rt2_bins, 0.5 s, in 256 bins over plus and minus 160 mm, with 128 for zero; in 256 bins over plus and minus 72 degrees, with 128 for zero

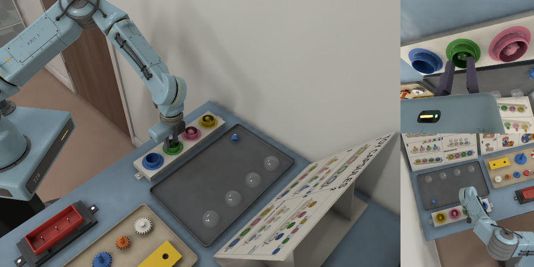R 571 128 52, 0 0 -100, 59 81 0, 24. Base. Camera 755 -503 742, -11 69 -71, 99 15 -1

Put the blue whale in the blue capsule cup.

0 131 128 143 128 128 128 156 128 128 128
